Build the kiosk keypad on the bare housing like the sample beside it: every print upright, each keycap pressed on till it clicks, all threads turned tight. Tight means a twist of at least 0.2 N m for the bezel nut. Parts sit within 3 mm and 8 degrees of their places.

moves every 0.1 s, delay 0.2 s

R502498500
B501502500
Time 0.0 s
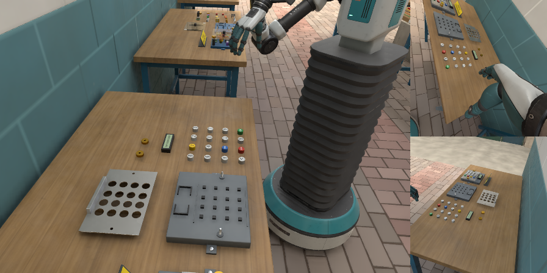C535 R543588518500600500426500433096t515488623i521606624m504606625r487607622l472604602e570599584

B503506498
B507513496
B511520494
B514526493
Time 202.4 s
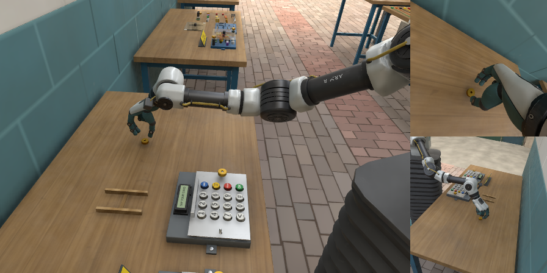C535 R452642453500600499406500535037t515521624i524573625m506572625r490540566l478539560e553592423

hold
hold
hold
hold
hold
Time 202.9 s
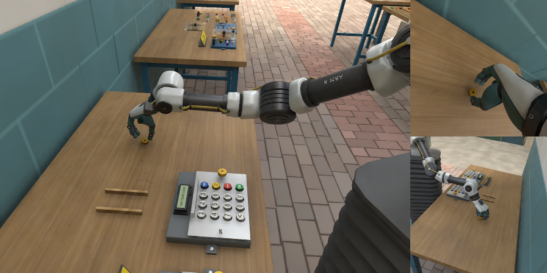C535 R452643453500600500406500535037t515521624i524573625m506572625r490540566l478539560e553592422

hold
hold
R503497499
hold
R503497500
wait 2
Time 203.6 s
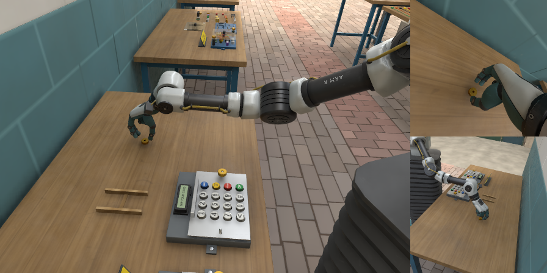C535 R452643453500600500406500535037t515521624i524573625m506572625r490540566l478539560e553593423

R502506499t500503500i500497500m500497500
R503514499t500505500i500495500m500495500
R503512498
R503504499t500504500i500495500m500495500
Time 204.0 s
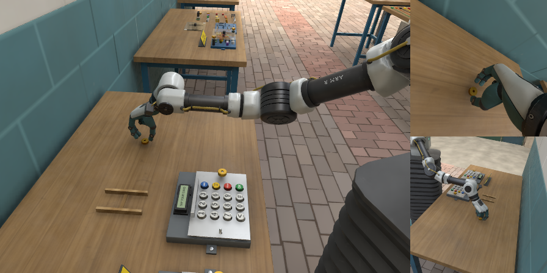C535 R453646453500600500406500535031t515524624i524570625m506570625r490540566l478539560e553593422

Rt500504500i500495500m500495500
R502498500i500495500m500495500
Rt500504500i500495500m500495500
R501498499t500501500i500497500m500495500
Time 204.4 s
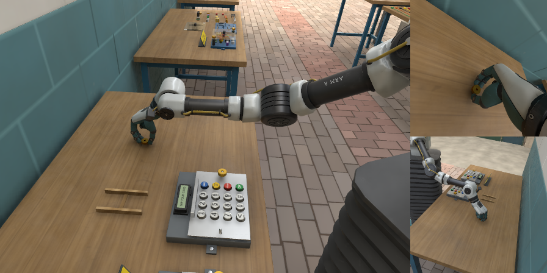C535 R453648453500600500406500535021t515528624i524564625m506563625r490540566l478539560e553594422

Ri500499500m501500500
Rt500505499i499498499m500499499r500500499
Rt501511497i499496498m500497498r500500497l501501498
R502497499t501513497i499494498m500495498
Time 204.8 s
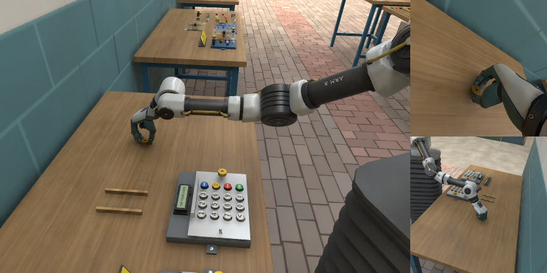C535 R453648453500600500406500535019t515528625i524562626m506562625r490540566l478539560e553594422

R502491499t501511497r500500497l501501497
R502482499m500495498r500500497
R501471499i499493498r500500497l500500498
R502463499r500500497l500500498
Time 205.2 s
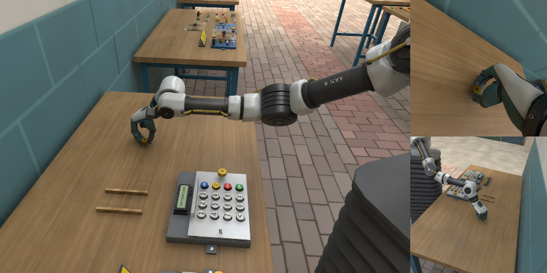C535 R453645453500600500406500535017t515530624i524563625m506561625r490540562l479540556e554593423

R502462499
R502469499r500501497l500501498
R501481499
Rt501511497r500501498l500501498
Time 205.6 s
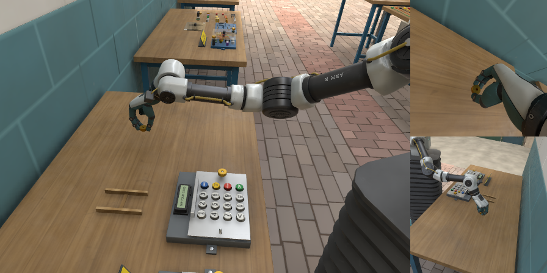C535 R453631453500600500406500535017t515530624i524562625m506561625r490540559l479540554e555590428

hold
hold
Rr499501499l500501499 B499500500
B494502501
B483505503
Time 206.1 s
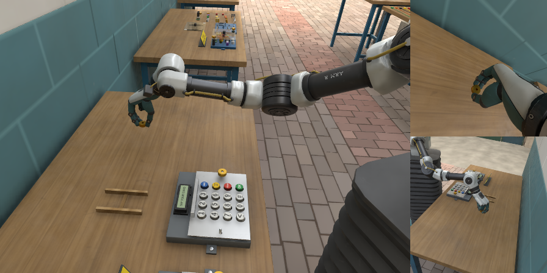C535 R453630453500600500406500535017t515530624i524562625m506561625r490541557l478541552e555590428

Rr500502499 B470508505
B458511507
B449514508
B442516509
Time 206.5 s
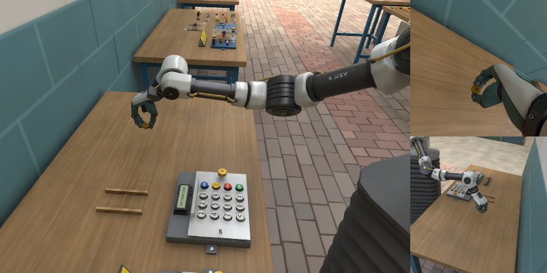C535 R460630452500600500406500534017t515530624i524562625m506561625r490543556l478542551e567590429

B438517510
B437517510
B440516510
B445514509
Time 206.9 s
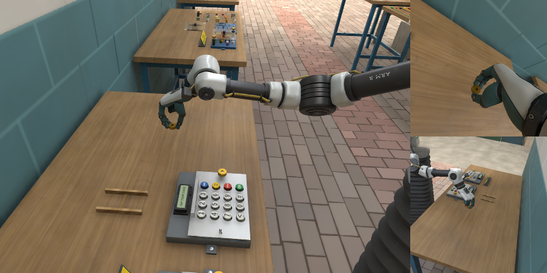C535 R484630449500600500405500531017t515530624i524562625m506561625r490543556l478542551e590590429

B452513508
B462511506
B473508504
B485504503
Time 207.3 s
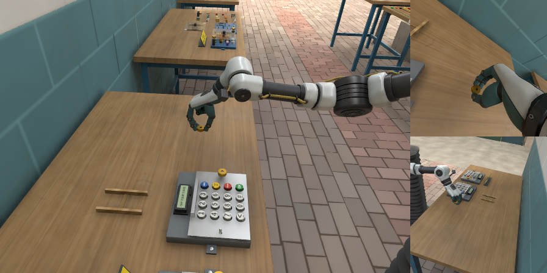C535 R505629448500600500404500529017t515530624i524562625m506561625r490543556l478542551e609590429

hold
hold
hold
hold
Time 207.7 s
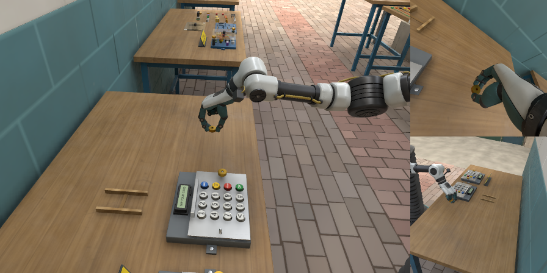C535 R509630447500600500404500528017t515530624i524562625m506561625r490543556l478542551e612590429

hold
hold
hold
hold
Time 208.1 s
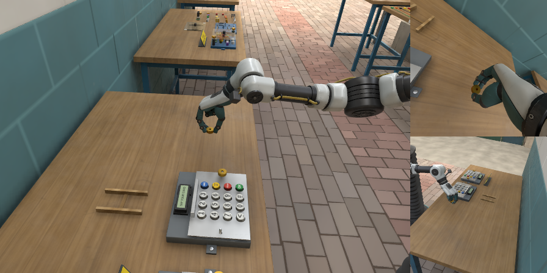C535 R509630447500600500404500528017t515530624i524562625m506561625r490543556l478542551e613590430

hold
R501498494
R502498489
R503498482
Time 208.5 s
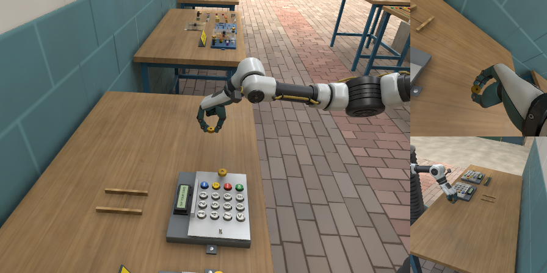C535 R509630447500600500404500528017t515530624i524562625m506561625r490543556l478542551e613590429

R503498475
R503499469500498500500
R503499465500495500500
R502499463500490500500
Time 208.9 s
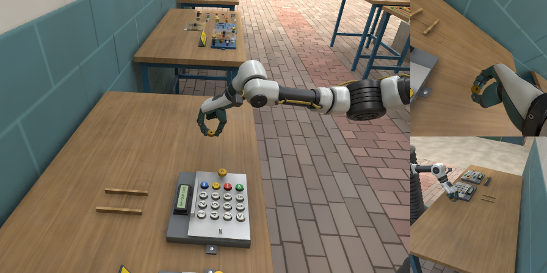C535 R510630439500600500404500528017t515530624i524562625m506561625r490543556l478542551e614593427

R502498464500484500500
R503498463500481500500
R503498464500481500500
R503499463499482500500
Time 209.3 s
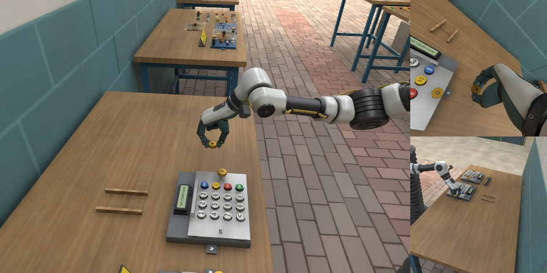C535 R510630424500600500401500511017t515530624i524562625m506561625r490543556l478542551e614597423

R502498464499481500500
R503498464500481500500
R503498464500481500500
R503499463500482500500
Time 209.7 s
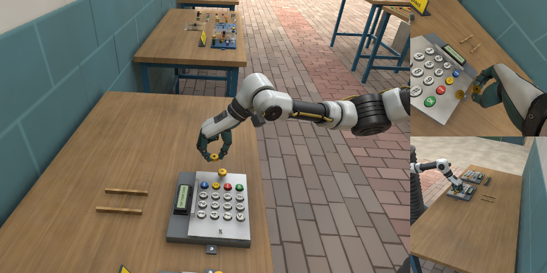C535 R511630409500600500401500483017t515530624i524562625m506561625r490543556l478542551e613599418

R502498463500482500500
R502499463500481500500
R503498464499481500500
R503499464499481500500
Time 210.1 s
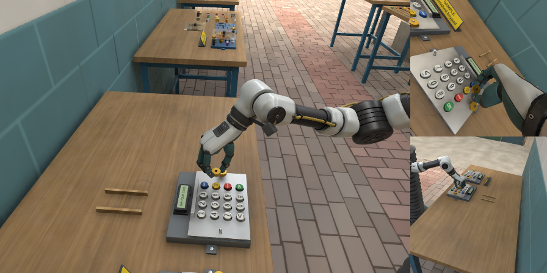C535 R512631393500600500409500458017t515530624i524562625m506561625r490543556l478542551e611600410

R503498464500481500500
R503499463500482500500
R503499464500482500500
R503499464500483500500
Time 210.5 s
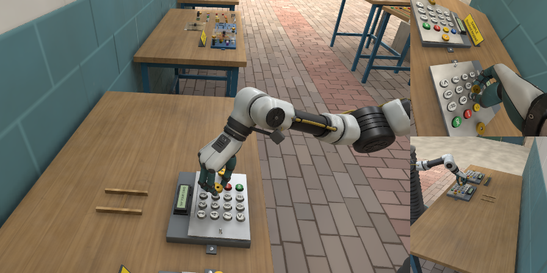C535 R513631379500600500424500434017t515530624i524562625m506561625r490543556l478542551e607600401

R502499465500486500500
R503502469500492500500
R503504474
R502505483
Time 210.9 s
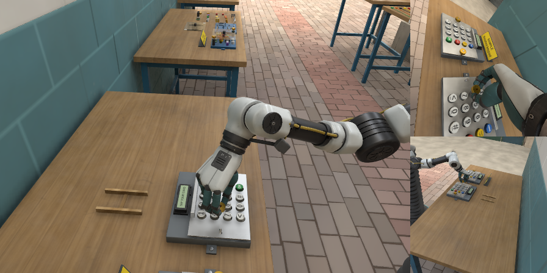C535 R514632364500600500441500419017t515530624i524562625m506561625r490543556l478542551e604598391

R501504490
R501502497
R502500499
hold
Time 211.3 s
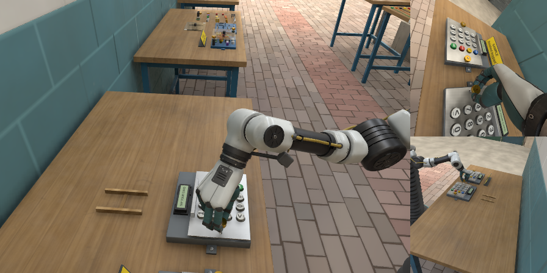C535 R514634357500600500441500419017t515530624i524562625m506561625r490543556l478542551e604599387

hold
hold
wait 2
R501501500
R500504500t502511497i499494498m499495498
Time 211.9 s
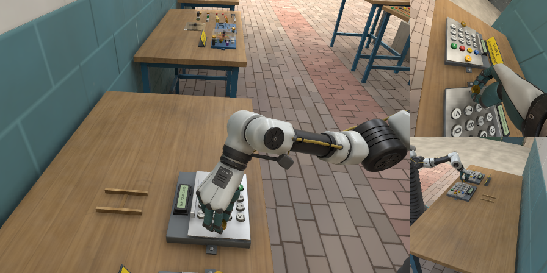C535 R515635358500600500441500419017t515530624i524562625m506561625r490543556l478542551e604599387

R501506500
R501505500
R502505500
R501503500
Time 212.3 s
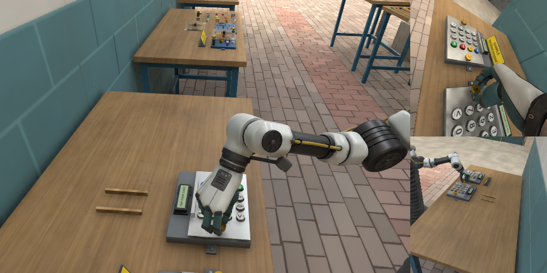C535 R514637358500600500441500419017t516530624i524563625m506561625r490543556l478542551e605599387

R501503500
R501502500
hold
R502499500
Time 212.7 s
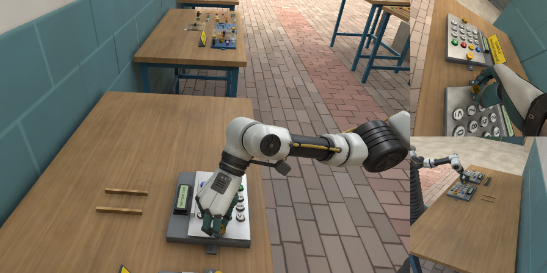C535 R514639358500600500441500419016t517530624i524563625m506560625r490543556l478542551e605600387

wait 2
Rt500505499i500496500m500498500
R502498500t500499500i500499500m500499500
Rt500498500i500502500m500502500
R502498500t500496500i500504499m500504499
Rt500494500i499506500m500508500r500499502l500499501
R501497499t499496500i499505500m500509500r500496504l501497503
Ri500502500m501505500r500499505l500499503
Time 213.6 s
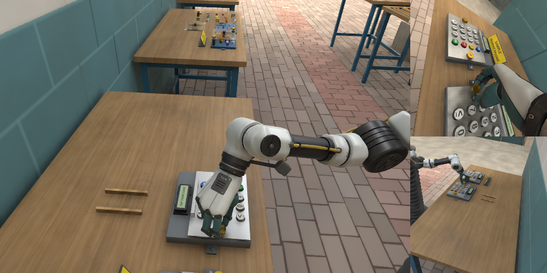C535 R514639358500600500441500419023t516527624i524567625m506564625r490543556l478542551e605600387

Rm501501500r500499503l501499505
Rr500501504l501499504
Rl501499504
Rr500500503l500500502
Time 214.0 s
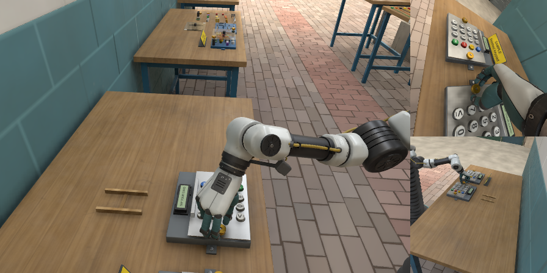C535 R514639358500600500441500419031t516524624i524570625m506570625r490541561l478540556e605600387

Rr500500502l500500502
R502498498
R502500487r500499501
R502501477r500499501
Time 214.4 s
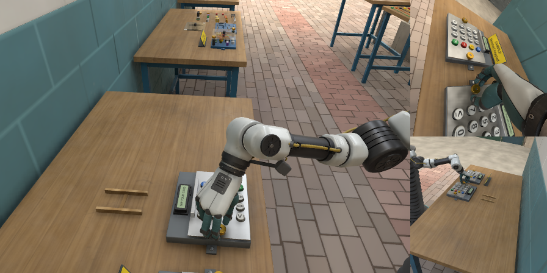C535 R514639358500600500441500419031t516524624i524570625m506570625r490541565l478539560e605600387

R498500476
R492499481t499503500
R486498491t498506499
R482498500t497506499
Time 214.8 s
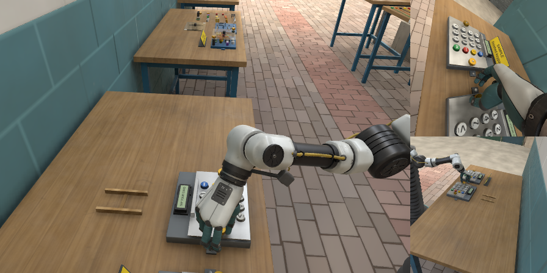C535 R514640349501600500441500419036t518519625i524570625m506570625r490540566l479539560e604598380

R484497510t495505499
R490498518t493501500
R500499520t494498501
R509499517t496495501
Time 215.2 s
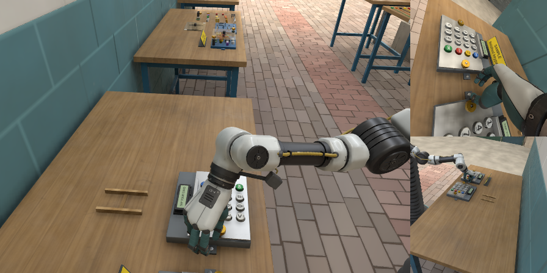C535 R507640351500600500441500419025t516530623i524570625m506570625r490540566l479539560e598591379

R516498508t499494501
R520498500t501494501
R517498490t503496501
R512498483t506499500
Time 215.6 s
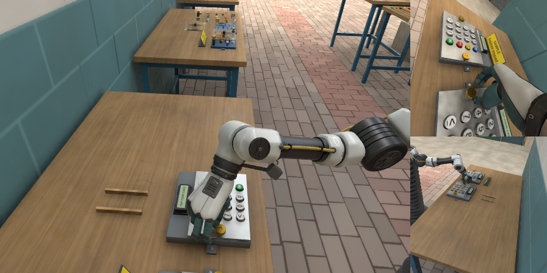C535 R512640356500600500441500419032t509523624i524570625m506570625r490540566l479539560e603597384

R502498481t507502500
R493498483t507507500
R486498490t504510499
R482497498t500511499
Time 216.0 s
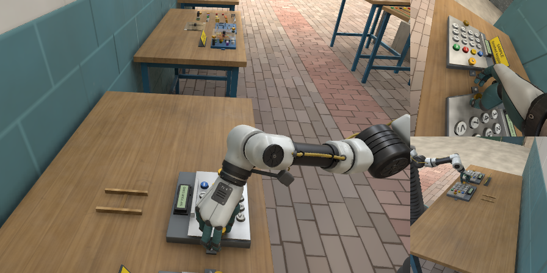C535 R514640350501600500441501419040t517515625i524570625m506570625r490540566l479539560e604598380

R484497509t497509498
R489497517t494504499
R499499520t494499500
R508499517t495495501
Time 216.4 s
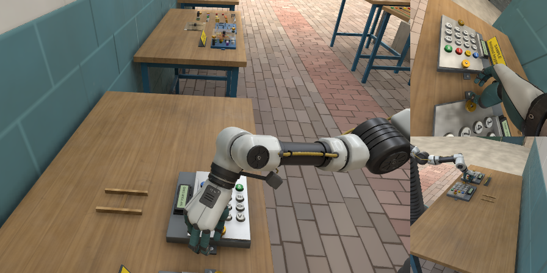C535 R507640351500600500441500419023t519532623i524570625m506570625r490540566l479539560e598592379

R517499509t496492502
R521499500t499490502
R518499490t503490502
R512499483t507494501
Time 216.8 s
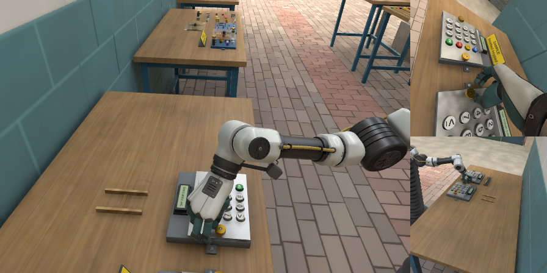C535 R511640356500600500441500419029t508526624i524570625m506570625r490540566l479539560e603598384

R503498480t509499501
R494498482t507505500
R486498490t504508499
R482498500t500509499
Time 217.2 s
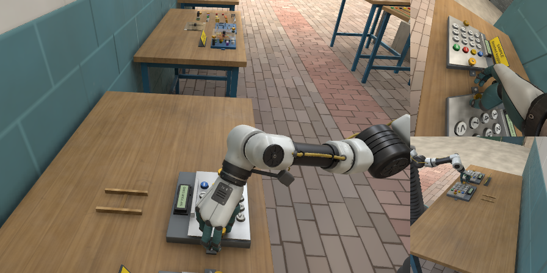C535 R514640349500600500441500419039t517515625i524570625m507570625r490540566l479539560e604598380

R485497510t498507499
R490497517t494504500
R499499519t492499500
R508499517t493494501
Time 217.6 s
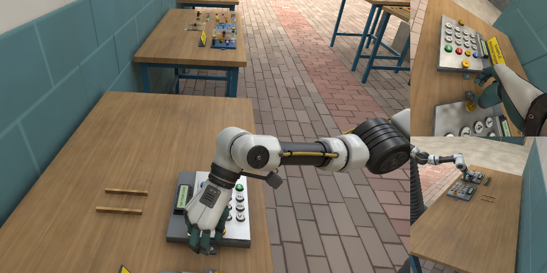C535 R507640351500600500441500419024t520531623i524570625m507570625r490540566l479539560e599592379

R517500510t495491501
R521500501t499489502
R519500491t502490502
R513499483t506495501
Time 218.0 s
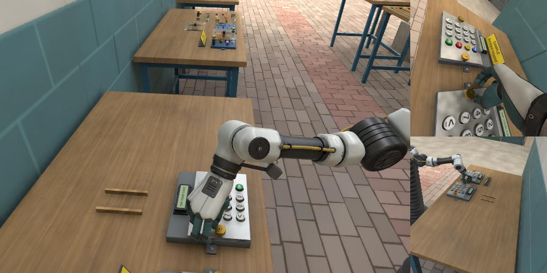C535 R511640356500600500441500419030t508525624i524570625m507570625r490540566l479539560e603597384

R503498480t507500501
R494498482t507505500
R486498490t505508500
R483498499t501511499
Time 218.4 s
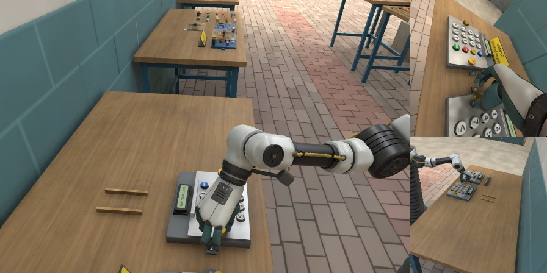C535 R514640350500600500441501419041t517513625i524570625m507570625r490540566l479539560e604598380

R484497509t497510499
R489497517t493507499
R499498520t492501499
R508499517t493496500
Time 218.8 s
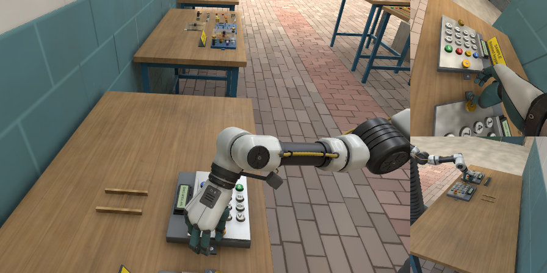C535 R507640351500600500441500419025t520530624i524570625m507570625r490540566l479539560e598592379

R517500509t495493501
R520500502t498490502
R516500498t502490502
R508499497t506493502
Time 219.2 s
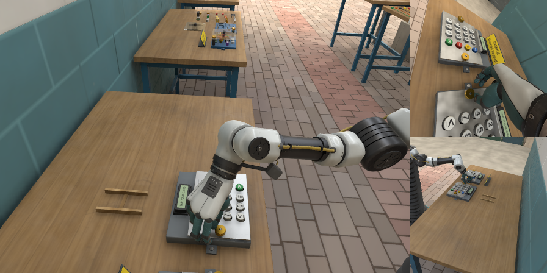C535 R511640356500600500441500419028t508527623i524570625m507570625r490540566l479539560e603597384

Rt507497501
Rt505500500
Rt504502500
Rt503504500
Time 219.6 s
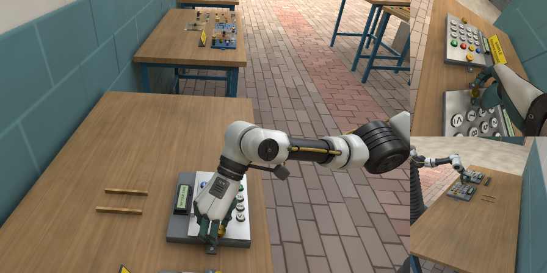C535 R513640355500600500441500419036t514519625i524570625m507570625r490540566l479539560e604598384

R501498500t502505500
hold
R500498499t501506499
hold
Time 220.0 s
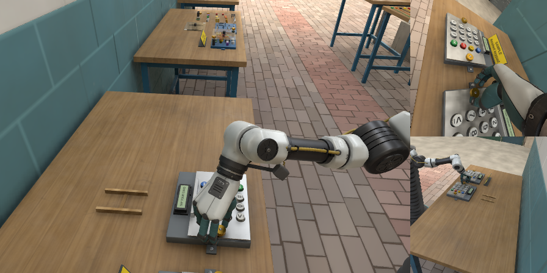C535 R513640356500600500441500419035t516520625i524570625m507570625r490540566l479539560e604598384

Rt500507499
hold
Rt499508499
Rt499509499
hold
Rt499510498
hold
Rt499510498
Rt499511498
hold
Rt499511498
R502498494t499507499
R505499487t499508499
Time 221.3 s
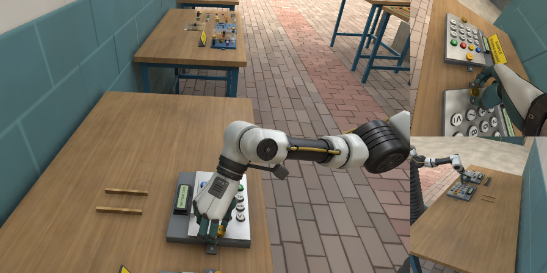C535 R513640356500600500441501419033t515521625i524570625m507570625r490540566l479539560e603598384

R504499482
R498499480t503511498
R490498485t502515497
R483498493t499516497
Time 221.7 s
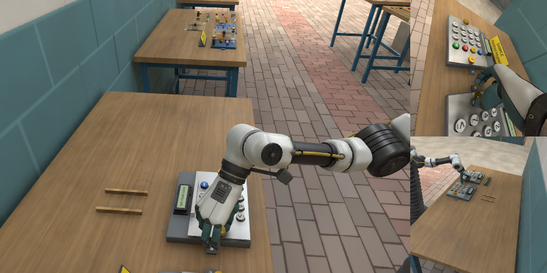C535 R514640351501600500441501419038t517517625i524570625m507570625r490540566l479539560e604599381

R482498505t497510498
R487499513t498499501
R497498516t499493502
R506497516
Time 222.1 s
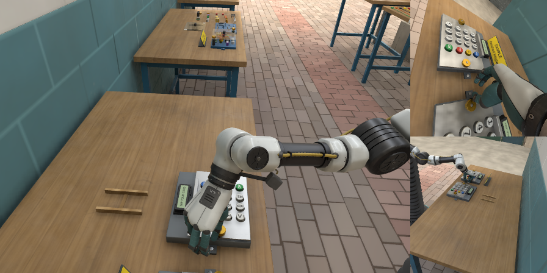C535 R507641351501600500441500419023t515532623i524570625m507570625r490540566l479539560e598591379

R514498510t500495501
R519499503t502494501
R518499499
R514498502t505497500
